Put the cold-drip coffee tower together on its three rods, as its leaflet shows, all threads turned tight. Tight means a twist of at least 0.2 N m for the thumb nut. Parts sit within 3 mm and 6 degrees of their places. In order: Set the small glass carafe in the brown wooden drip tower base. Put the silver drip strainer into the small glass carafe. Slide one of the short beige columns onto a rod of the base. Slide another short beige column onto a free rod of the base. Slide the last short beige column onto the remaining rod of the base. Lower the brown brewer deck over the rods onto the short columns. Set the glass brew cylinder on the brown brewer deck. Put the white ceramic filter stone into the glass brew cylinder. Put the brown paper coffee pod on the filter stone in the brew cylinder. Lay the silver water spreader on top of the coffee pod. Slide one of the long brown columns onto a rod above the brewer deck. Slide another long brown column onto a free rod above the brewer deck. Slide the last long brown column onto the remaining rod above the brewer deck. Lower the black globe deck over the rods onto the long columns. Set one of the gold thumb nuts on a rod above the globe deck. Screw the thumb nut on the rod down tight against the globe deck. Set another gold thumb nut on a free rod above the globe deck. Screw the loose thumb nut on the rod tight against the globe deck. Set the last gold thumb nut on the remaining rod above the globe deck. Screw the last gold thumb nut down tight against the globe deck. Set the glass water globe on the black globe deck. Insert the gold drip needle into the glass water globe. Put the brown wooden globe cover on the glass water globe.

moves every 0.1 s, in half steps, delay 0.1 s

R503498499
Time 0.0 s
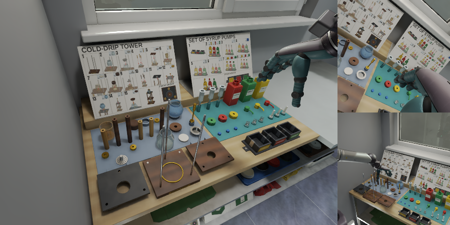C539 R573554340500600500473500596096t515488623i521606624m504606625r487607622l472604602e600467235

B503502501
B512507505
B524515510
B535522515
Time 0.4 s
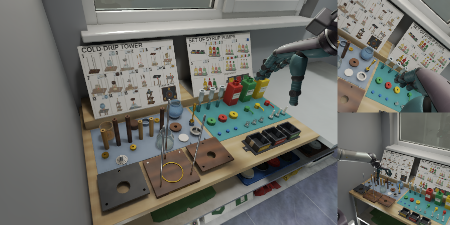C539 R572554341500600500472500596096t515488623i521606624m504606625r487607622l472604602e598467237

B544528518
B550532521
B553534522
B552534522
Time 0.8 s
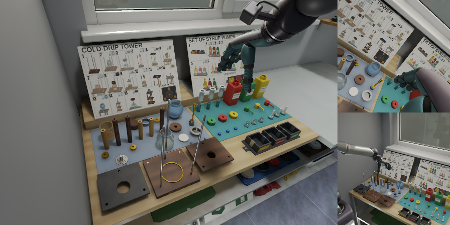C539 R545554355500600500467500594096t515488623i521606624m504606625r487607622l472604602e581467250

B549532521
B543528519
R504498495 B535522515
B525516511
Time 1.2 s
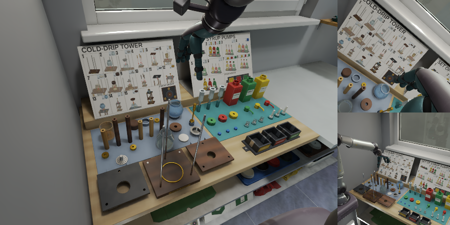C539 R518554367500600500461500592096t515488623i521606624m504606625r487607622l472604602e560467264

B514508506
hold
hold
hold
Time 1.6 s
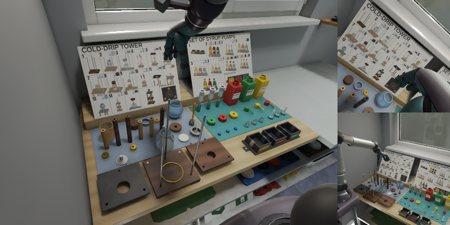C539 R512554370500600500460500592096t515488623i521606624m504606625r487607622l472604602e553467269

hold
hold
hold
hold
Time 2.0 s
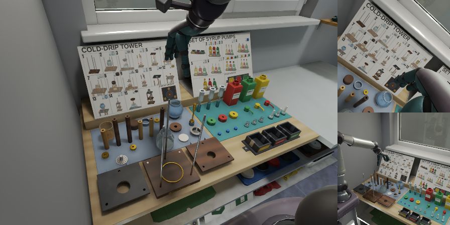C539 R512554370500600500460500592096t515488623i521606624m504606625r487607622l472604602e553467269

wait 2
Ri501500500r500492501l500499501
Ri502500500m501500500r500462496l502480507
Rm502500500r502438471l505448498
Ri502500500m502500500r502448450l507438471
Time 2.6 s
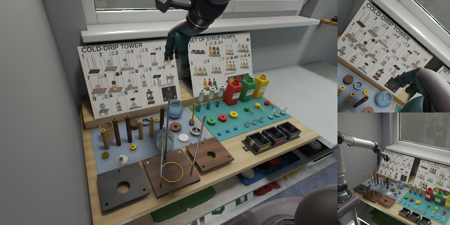C539 R512554370500600500460500592096t515488623i522605624m504606625r487592623l472599605e553467269

Rr503476452l505461452
Rr501496474l502488464
Rl500501484
Rr500500498
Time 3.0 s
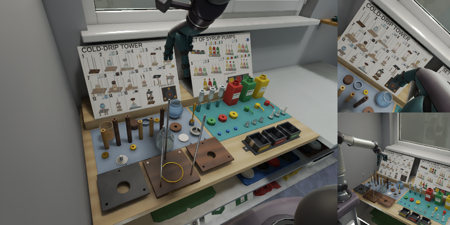C539 R512554370500600500460500592096t515488623i524605624m506606625r490540571l479538569e553467269

R503498499500496500500t500511501i500485501m500488500r500500499l500500497
R503496499500490500500t500512501
R503492499500482500500t500514501i500488500m500488500
R503490499502474501500t500505500m500495500
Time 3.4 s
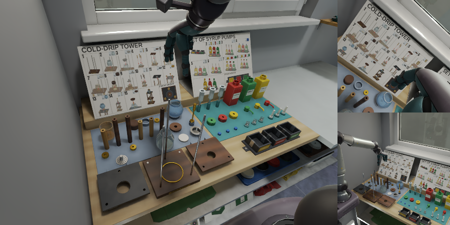C539 R512554370500600500458500591083t515497624i524592626m506597625r490540566l478539560e553467269

R501488498501466503500t500505500i500497500m500495500
R501486498501462503500t500504500m500495500
R501486498501460503500t500509500i499496500r500500499l501501499
R500488500501460503500t500502500i500499500r500500499l501500500
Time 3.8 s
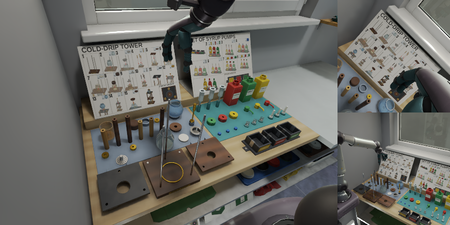C539 R512552370500600500442500581069t515504624i524588625m506589625r490540566l478539560e554467271

R500496500501460503500r499500500
R500504500502460501500i500501500r500500501
R498510499502458501500i500501500
R500512500502458501500
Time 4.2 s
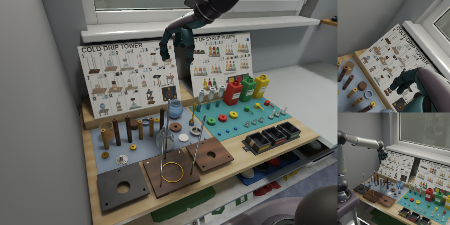C539 R511551370498600501423498564065t515507624i524587625m506588625r490540566l479539560e554468275

R501512498501460503500
R501512498501464503500
R501510498499468502500
R501508498500472500500
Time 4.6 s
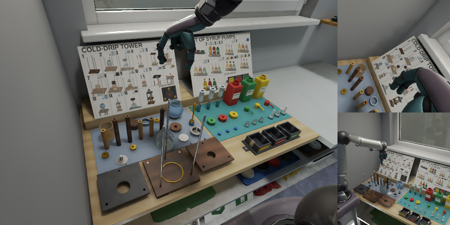C539 R511554370497600501410497544066t515507624i524587625m506588625r490540566l479539560e555469281

R500506500500478500500
R501504498500484500500
hold
R504500497500496500500
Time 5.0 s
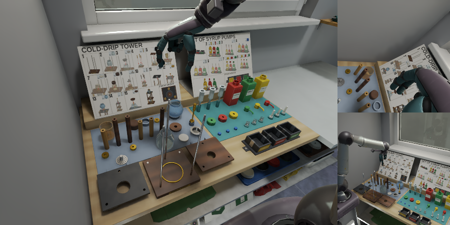C539 R511555370497600501405497530066t515507624i524587625m506588625r490540566l479539560e555471285

hold
R503500499
hold
hold
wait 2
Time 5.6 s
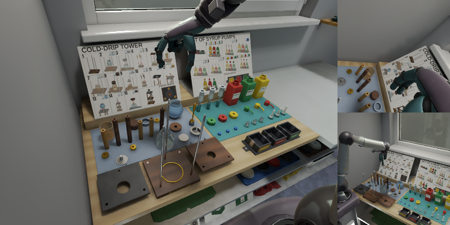C539 R511555370497600501404497528066t515507624i524587625m506588625r490540566l479539560e555471286

R502498496
hold
hold
R504498497
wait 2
R501518498502494501500
R499540497504486502500
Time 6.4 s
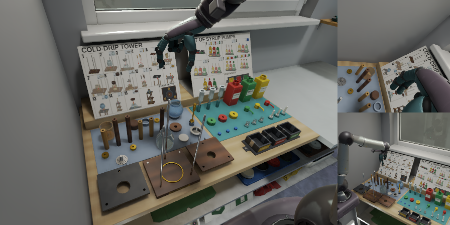C539 R511555370497600501404497528066t515507624i524587625m506588625r490540566l479539560e555471286

R496570498504478500500
R496588500506472501500
R494604499506466501500
R496614500508462502500
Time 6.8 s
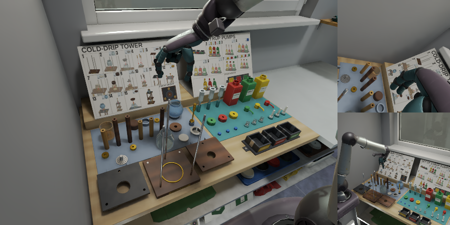C539 R511563370497600502402497519066t515507624i524587625m506588625r490540566l479539560e556473292

R496618498508462502500
R495618497508462502500
R495618497508462502500
R496618498509462500500
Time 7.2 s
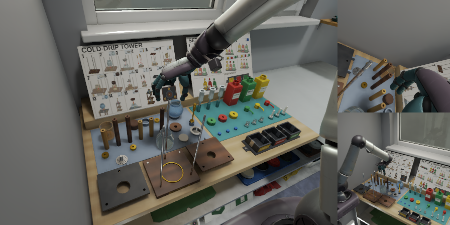C539 R509586371495600506400496493066t515507624i524587625m506588625r490540566l479539560e557480307

R496612498509464500500e500566578
R498602499506466501500e495564569
R497586496506472501500
R499570497504476500500
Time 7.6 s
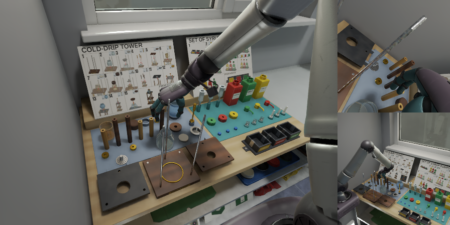C539 R508607371493599509404496471066t515507624i524587625m506587625r490540566l479539560e558492321

R501550498504482500500
R501534498502488501500
R501520498502494501500
R501508498
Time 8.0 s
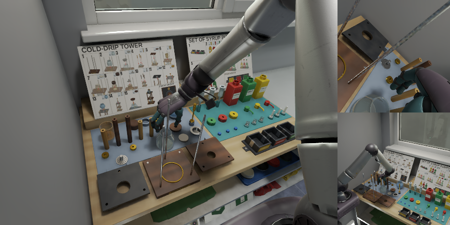C539 R508617371492599511409497459066t515507624i524587625m506587625r490540566l479539560e558499328

hold
hold
R500516500t500505500i500495500m500495500
R498532499
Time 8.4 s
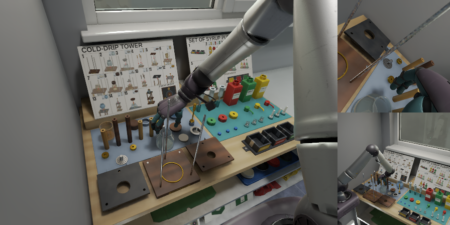C539 R508619371491599511409497458066t515507624i524587625m506587625r490540566l479539560e558500328

R498542499t500505500i500495500m500495500
R498534499t500504500i500495500m500495500
R501520498t500504500i500495500m500495500
Rt500504500i500495500m500495500
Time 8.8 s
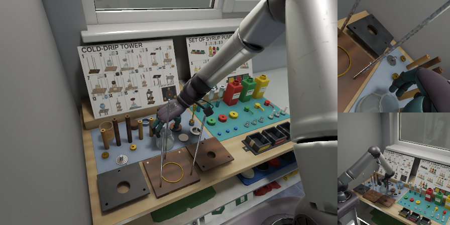C539 R507625371491599511409497458052t515513624i524580625m506580626r490540566l479539560e558504332

Rt500504500i500495500m500495500
Rt500504500i500495500m500495500
Rt500504500i500495500m500495500
Rt500502500i500499500m500499500
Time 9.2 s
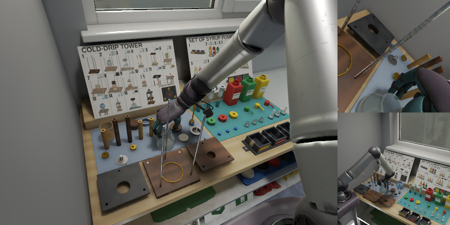C539 R507626371491599511409497458044t515516625i524575626m506575626r490540566l479539560e558505332

Rt500510498i500497499m500497498r500500498l500501498
Rt501516497i499494498m500494497r500500497l500500497
Rt501518497i499492499m500492498r500500497l501500497
R499496497i499490499m500491498r500500497l501500497
R499478497r500500497
